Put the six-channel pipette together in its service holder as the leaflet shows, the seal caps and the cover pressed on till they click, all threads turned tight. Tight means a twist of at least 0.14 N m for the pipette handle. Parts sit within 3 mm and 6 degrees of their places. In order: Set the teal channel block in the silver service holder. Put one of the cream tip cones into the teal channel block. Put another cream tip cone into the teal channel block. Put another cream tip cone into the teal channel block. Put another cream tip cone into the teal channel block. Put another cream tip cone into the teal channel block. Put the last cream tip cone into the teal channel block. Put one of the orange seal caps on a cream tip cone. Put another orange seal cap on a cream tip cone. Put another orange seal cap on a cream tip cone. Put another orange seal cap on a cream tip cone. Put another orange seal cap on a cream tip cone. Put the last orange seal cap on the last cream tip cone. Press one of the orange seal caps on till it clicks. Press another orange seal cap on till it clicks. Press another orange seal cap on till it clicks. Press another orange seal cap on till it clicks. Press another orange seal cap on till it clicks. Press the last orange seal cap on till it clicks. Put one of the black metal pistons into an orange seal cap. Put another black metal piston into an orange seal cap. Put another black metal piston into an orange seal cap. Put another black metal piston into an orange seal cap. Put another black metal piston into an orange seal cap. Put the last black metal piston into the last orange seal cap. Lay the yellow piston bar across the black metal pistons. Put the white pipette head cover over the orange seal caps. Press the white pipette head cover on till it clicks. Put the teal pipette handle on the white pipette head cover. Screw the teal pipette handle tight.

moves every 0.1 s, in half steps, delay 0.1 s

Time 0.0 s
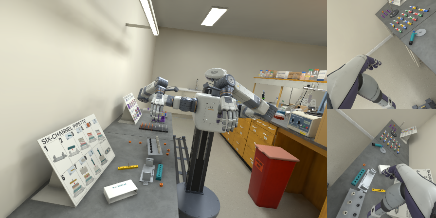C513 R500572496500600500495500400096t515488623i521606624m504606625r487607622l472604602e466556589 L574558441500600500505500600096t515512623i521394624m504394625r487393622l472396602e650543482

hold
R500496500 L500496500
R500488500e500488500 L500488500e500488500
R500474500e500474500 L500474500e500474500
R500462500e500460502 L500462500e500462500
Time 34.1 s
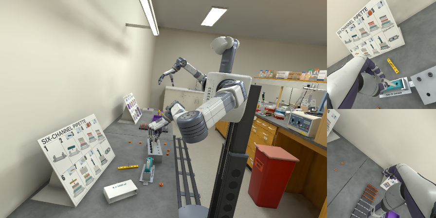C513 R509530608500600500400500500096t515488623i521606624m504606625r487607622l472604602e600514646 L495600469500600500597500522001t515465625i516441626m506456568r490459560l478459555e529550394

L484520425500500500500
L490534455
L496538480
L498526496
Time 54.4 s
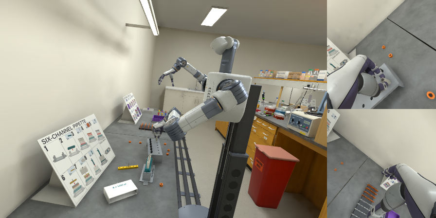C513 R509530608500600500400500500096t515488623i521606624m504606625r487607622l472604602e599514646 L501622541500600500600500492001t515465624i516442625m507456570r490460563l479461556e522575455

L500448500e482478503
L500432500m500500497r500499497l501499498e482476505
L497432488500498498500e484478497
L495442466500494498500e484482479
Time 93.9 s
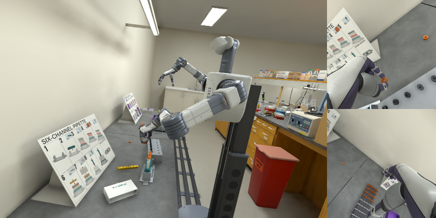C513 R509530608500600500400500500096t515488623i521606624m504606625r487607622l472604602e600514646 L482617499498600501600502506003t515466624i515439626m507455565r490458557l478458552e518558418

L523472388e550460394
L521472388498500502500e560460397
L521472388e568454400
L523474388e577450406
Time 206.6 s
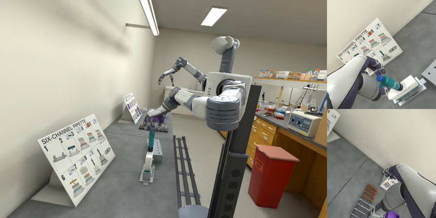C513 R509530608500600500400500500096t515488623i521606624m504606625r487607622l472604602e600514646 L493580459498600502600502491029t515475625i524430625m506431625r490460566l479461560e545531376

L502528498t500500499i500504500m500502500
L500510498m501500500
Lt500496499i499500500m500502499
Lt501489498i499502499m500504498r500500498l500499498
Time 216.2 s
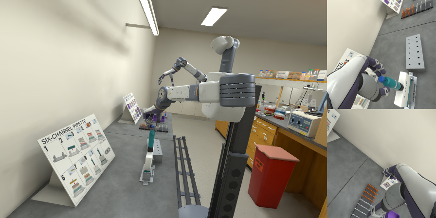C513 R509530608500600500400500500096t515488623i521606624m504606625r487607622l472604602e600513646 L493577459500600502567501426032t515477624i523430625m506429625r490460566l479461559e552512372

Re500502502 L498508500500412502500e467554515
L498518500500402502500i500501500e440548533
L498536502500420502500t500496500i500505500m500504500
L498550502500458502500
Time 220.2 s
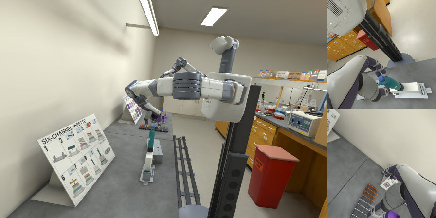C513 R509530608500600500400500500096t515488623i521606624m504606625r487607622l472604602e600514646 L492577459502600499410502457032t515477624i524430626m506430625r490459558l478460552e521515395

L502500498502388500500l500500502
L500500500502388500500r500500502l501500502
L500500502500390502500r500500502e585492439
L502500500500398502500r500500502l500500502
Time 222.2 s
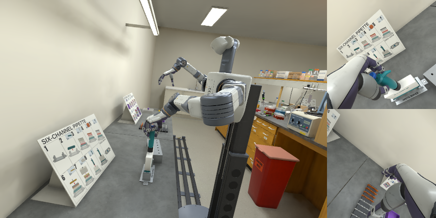C513 R509530608500600500400500500096t515488623i521606624m504606625r487607622l472604602e599514646 L493587459498600502600503496025t515475625i524435626m507435625r491460566l478461559e542527377

Lt501485496i499508498m500504498r500500497l501499498
Lt502481495i498510498m499508498
L502502500500506500500r500500497l501499497
L502502500500542498500t502483495i498510497r500500497
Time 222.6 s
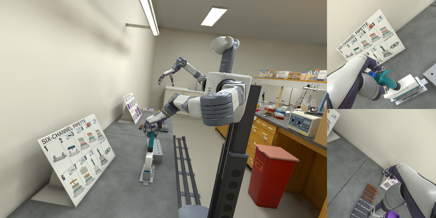C513 R509530608500600500400500500096t515488623i521606624m504606625r487607622l472604602e599514646 L493587459498600501600502496022t515473624i524436625m506435625r491460563l479460557e542528377

L502504498500580498500m500506497l500500498e556472467
Re504492498 L500504496500594498500r500500497l500500498
L500502498502588500500e531466483
Re504492498 L498502498502582500500r500499497l500500498e511460493
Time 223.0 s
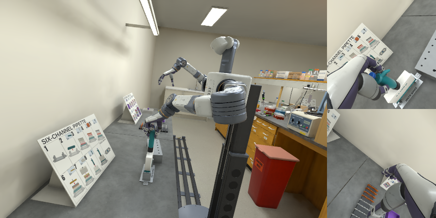C513 R509530608500600500400500500096t515488623i521606624m504606625r487607622l472604602e599514646 L493587459500600501589501454021t516472624i524436625m506436624r491460560l479460555e550523373

L498502498502576500500
L496502498500572500500t500484495r499499498l500499498
L496502498500570500500
L498502498500576500500e471500514
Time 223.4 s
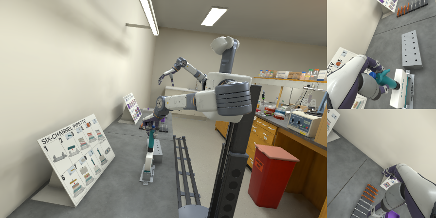C513 R509530608500600500400500500096t515488623i521606624m504606625r487607622l472604602e600513646 L493587459501600501548501412021t515472624i524436625m506436624r490459557l479459552e549518373

Re496502500 L498502498502584500500r500498499l500499499
L498502498502590500500
L498502500502600500500
L498502500500610500500e422512554
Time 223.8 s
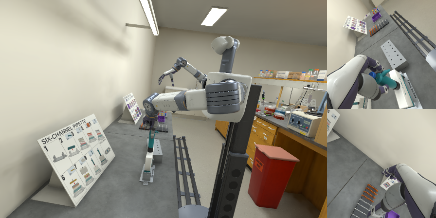C513 R509530608500600500400500500096t515488623i521606624m504606625r487607622l472604602e600514646 L493587459502600502492502400021t515472624i524436625m506435624r490457556l478458551e539520378

L498502500500618500500
L496502500500618500500e416502575
L498502500500616500500
L498502500500618500500e428498582
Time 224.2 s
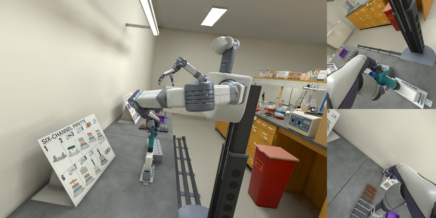C513 R509530608500600500400500500096t515488623i521606624m504606625r487607622l472604602e599514646 L492587459502600501424502435021t515472624i524436625m506435624r490457556l478458551e523521392

L498502502498618500500
L498502502498610500500t501488497i499508498m500505499e449488570
L498500502498574500500t500496499i500503499m500502499
L498494500t500501500i500499500m500499500
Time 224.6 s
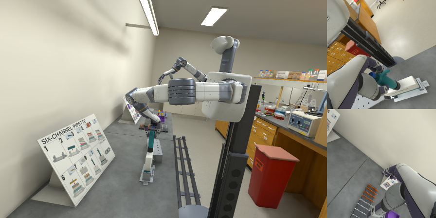C513 R509530608500600500400500500096t515488623i521606624m504606625r487607622l472604602e600513646 L492587459502600499400502499021t515472624i524436625m506435624r490457556l478458551e515520403

L500478498500500500500t499503500i500497500m500497500
L500460498500480500500t499503500i499496500m500496500
L500452498500442500500m500497500
L500456500500404500500i500496500r500501501l500501501e543484440
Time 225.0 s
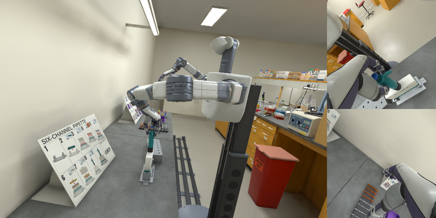C513 R509530608500600500400500500096t515488623i521606624m504606625r487607622l472604602e599514646 L492582459501600498400501503029t515476624i524432626m506432624r490457556l478458551e516517402

L500472498500384500500r500503503l500500503e556492427
L500488498502386500500m500499501r500502506l500501504e568496422
L502498498502386500500t500501500l501502506e574500424
L502500498502388500500r500500503l501502503
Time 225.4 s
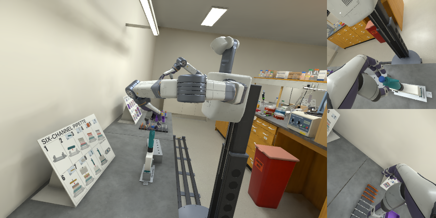C513 R509530608500600500400500500096t515488623i521606624m504606625r487607622l472604602e600514646 L492577459502600499420501440032t515476624i524429626m506430625r490460559l478458554e525516391

L502500500502388500500r500500502l500500502
L502502500500388500500r500500502l500500502e584492441
L502500500500398502500r500500502
L500500500500408502500r500500502e560480467
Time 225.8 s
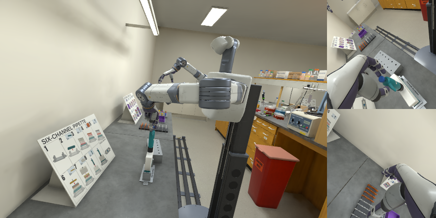C513 R509530608500600500400500500096t515488623i521606624m504606625r487607622l472604602e600513646 L492577458502600501486501401033t515477624i524429626m506430625r490460563l478460558e541516378

L500500500502416502500r500500502
L500500502502422500500l501501501
L502500502500426500500
L502500502500426500500
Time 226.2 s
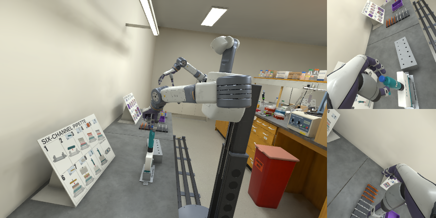C513 R509530608500600500400500500096t515488623i521606624m504606625r487607622l472604602e600513646 L493577459501600502550502413033t515477624i524429626m506430625r490460566l479461560e552512372

L502500502500424500500e504522498
L500500500500420500500e492540501
Re498500500 L498508500500414500500e473554510
L498516500500404502500e448550526
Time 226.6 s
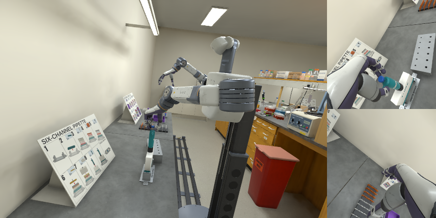C513 R509530608500600500400500500096t515488623i521606624m504606625r487607622l472604602e600514646 L493578459500600502583501445033t515477624i524429626m506430625r490460566l479461560e552516372

L498532502500414502500t500496500i500506500m501505500
L496548502500450502500
L498550500t500496501i499506500m500506500
L500532498t500496501i499506500m500506500
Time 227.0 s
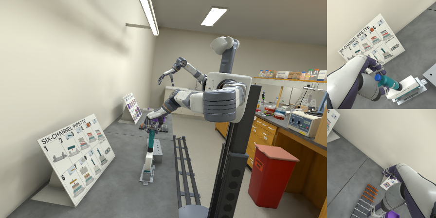C513 R509530608500600500400500500096t515488623i521606624m504606625r487607622l472604602e599514646 L493583459498600502600502495026t515474624i524433626m507433626r490460566l479461560e543525377

L502514498t501498499i500502499m500502499
L502506500t501491497i499504498m500503498r500500498l500500498
Lt502484495i499506498m499505497r500500497l500500497
Lt502482495i499508498m499507497r500500497
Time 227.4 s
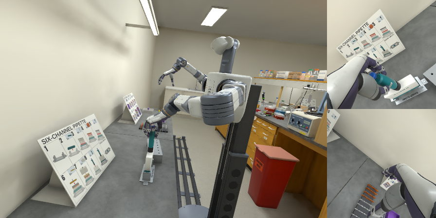C513 R509530608500600500400500500096t515488623i521606624m504606625r487607622l472604602e599514646 L493587459498600502600502496023t515474624i524435625m507436625r490460566l479461559e542527377

Li499509498r500500497l501500497
L502502500500504500500t502482495i498510497m500509497r500500497
L502502500500538498500t502480494i498511497r500500497l501499498
L500504498500576498500r500500497l500500498e554476470
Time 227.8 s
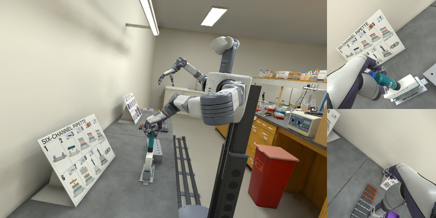C513 R509530608500600500400500500096t515488623i521606624m504606625r487607622l472604602e599514646 L493587459498600502600503495022t515472624i524436625m506436625r490460561l479461556e542527377

L500504498500590498500l500500498
L502504498500586500500r500499497l500500498e535472481
L500504498500580500500l500499498
L498504498502576500500
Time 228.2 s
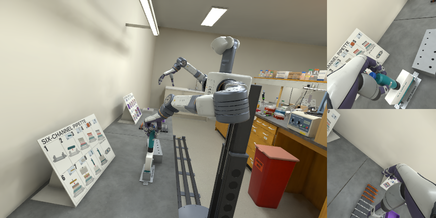C513 R509530608500600500400500500096t515488623i521606624m504606625r487607622l472604602e600514646 L493587459500600501583501444021t515472624i524436625m506436625r491460558l479461553e551522372

L496504498502572500500
L498504496500572500500t501480494r499499499l500499499
L498504498500576500500
L498502498500582498500e462526521
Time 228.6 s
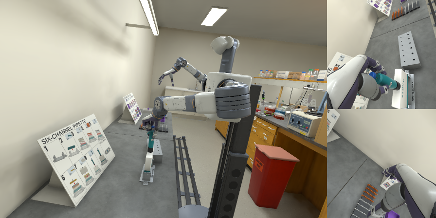C513 R509530608500600500400500500096t515488623i521606624m504606625r487607622l472604602e600513646 L493587459500600502545502411021t515472624i524436625m506436625r490459557l479459552e550520373

L498504498500588498500r500498500l500499500
L498504498502598498500
L498502498502606500500
L498504500500610500500e422510558
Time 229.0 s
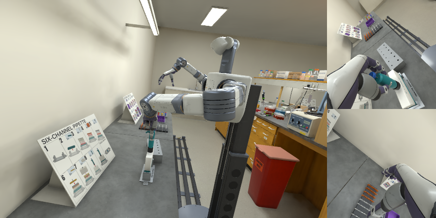C513 R509530608500600500400500500096t515488623i521606624m504606625r487607622l472604602e599514646 L492587459501600501487501401021t515472624i524436625m506436625r490457556l478458551e541524378

L498504500500610500500
L498502500498610498500
L498502500498600498500e433492570
L498502500500590500500
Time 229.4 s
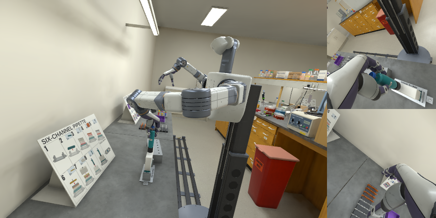C513 R509530608500600500400500500096t515488623i521606624m504606625r487607622l472604602e600514646 L492587459502600500423502437021t515472624i524436625m506436625r490457556l478458551e526527390

L498502498500576500500e458486552
L500502498500566500500
L500502498498558500500t498480494r500500499
L500502500498550500500
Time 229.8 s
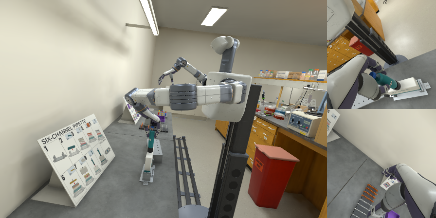C513 R509530608500600500400500500096t515488623i521606624m504606625r487607622l472604602e600513646 L492587459502600499401502486021t517472624i524435625m506437625r490457556l478458551e517524400

L498502498500540500500
L498502498500526500500t495480493e491492513
L498502498500518500500
L498502498500514500500
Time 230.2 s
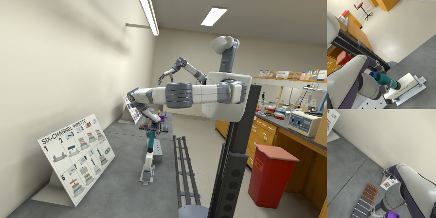C513 R509530608500600500400500500096t515488623i521606624m504606625r487607622l472604602e600513646 L492587459502600499401502514021t518472624i524435626m505437625r490457556l478458551e514524405

L498502498500512500500t493481493
L500502498500512500500e493488511
L500502498500512500500
L498502498500512500500t492481494m501506498e495484508
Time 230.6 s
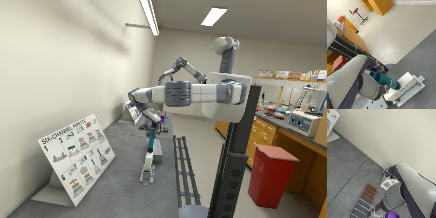C513 R509530608500600500400500500096t515488623i521606624m504606625r487607622l472604602e599514646 L492587459502600498402502521021t518472624i524435626m505437625r490457556l478458551e513523406

L498502498500512500500
L500500498500498500500
Lt490481493i499512496
hold
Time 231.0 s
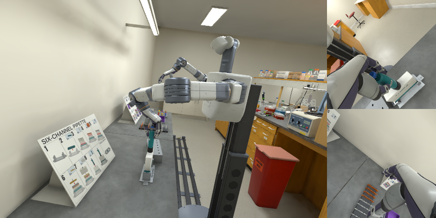C513 R509530608500600500400500500096t515488623i521606624m504606625r487607622l472604602e600513646 L492587459502600498403502525021t519472624i524435626m506437625r490457556l478458551e512521407

hold
hold
Lt493486496i499508498m501505499
L498498500t498496499i500502499m500501499
Lt500501500i500499500m500499500
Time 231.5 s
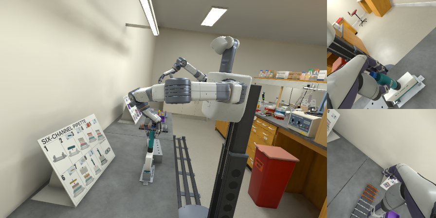C513 R509530608500600500400500500096t515488623i521606624m504606625r487607622l472604602e600513646 L493587459502600498403502523021t518472624i524435626m506437625r490457556l478458551e513521406

L500494500t500503500i500497500m500496500
Re502500500 L500474500t499505500i500494500m500493500r500500501e500476500
L500448500t498512500i499488500m500486500r500501502l500500503e502458498
Re498504500 L500426500t497509500i499491500r500502506l501502505e504440498
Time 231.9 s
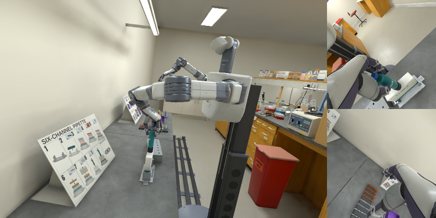C513 R509530608500600500400500500096t515488623i521606624m504606625r487607622l472604602e600513646 L492582459502600498403502524036t518479624i524427626m506428625r490458557l478458552e513517406

L502418496t498505500m500494500r500501504l501503504e508432497
L501432482500494500500t498500500l501502504e515446487
L497456462500486500500r500502503l500501504
L496482430500476500500r500502503l500500502
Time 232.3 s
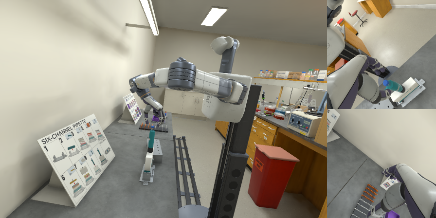C513 R509530608500600500400500500096t515488623i521606624m504606625r487607622l472604602e600514646 L492569457501600498402502521047t515484624i524422626m506422625r490459561l479461557e514507405

L494496404500468500500r500501503l500500502
L495506390500464500500e557506429
L495508390500464500500r500499502e555508437
L495508392500464500500e556508443
